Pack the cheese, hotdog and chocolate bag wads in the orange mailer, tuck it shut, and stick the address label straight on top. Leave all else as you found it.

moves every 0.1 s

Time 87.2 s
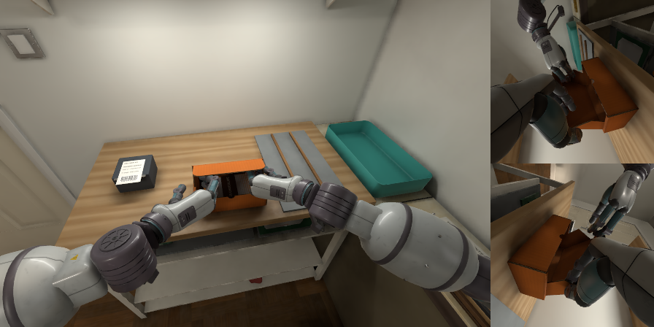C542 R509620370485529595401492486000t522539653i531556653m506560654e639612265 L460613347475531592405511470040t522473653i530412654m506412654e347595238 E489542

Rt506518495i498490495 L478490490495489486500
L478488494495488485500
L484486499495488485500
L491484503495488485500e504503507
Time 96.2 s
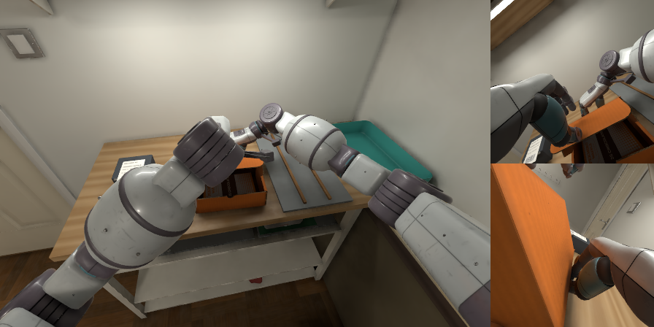C542 R478640398467594487407466490000t521550653i530565654m506563654e585597322 L479597361494593537515538409039t522471653i530412654m506412654e403622277 E489542

L497519499500504500500t500501500
L498518502500503500500t500502500e489505487
L498519505e491504489
L498518509e495504492
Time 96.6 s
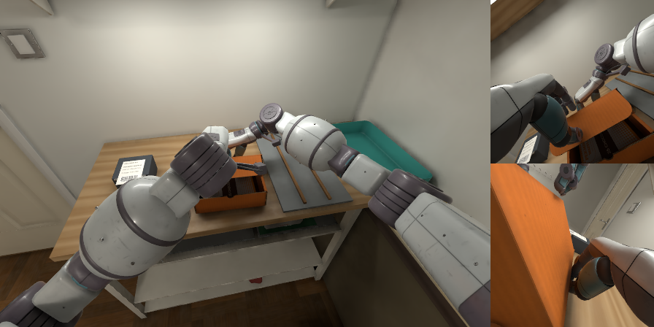C542 R478641398467594487407466490000t521550653i530565654m506563654e585597322 L478605363495593537512537408041t523473654i530412654m506412654e399625272 E489542

L498517512e498505494
L498516512t498499500e498504495
L499516510e498504494
L499513507
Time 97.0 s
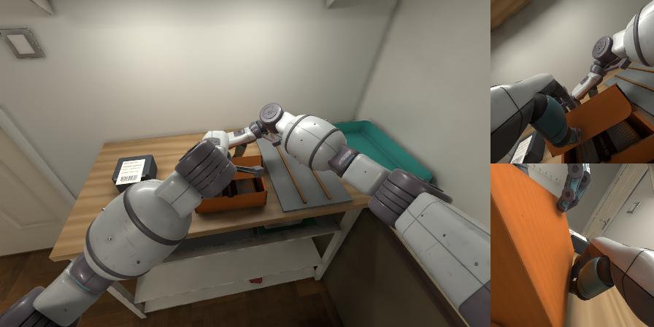C542 R478640398467594487407466490000t521550653i530565654m506563654e585597322 L478610366495593537512537408041t521474654i530412654m506412654e398626270 E489542

L499508504
Lt499498499
hold
hold
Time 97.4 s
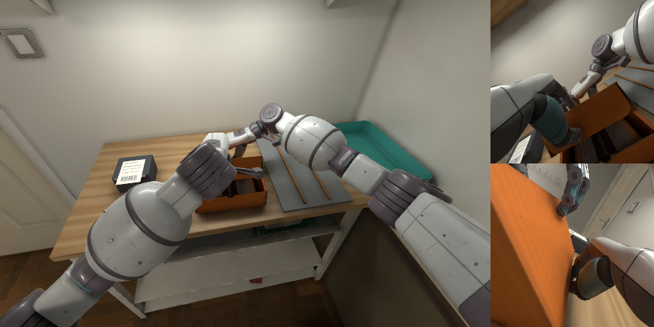C542 R478641398467594487407466490000t521550653i530565654m506563654e585597322 L478612367495593537512537408040t521473653i530412654m506412654e398627269 E489542

L500508497501500500500
L500516493503500500500
Rt501501500 L501521490507500501500
L501520489510500501500t501495500i500503500m500502500
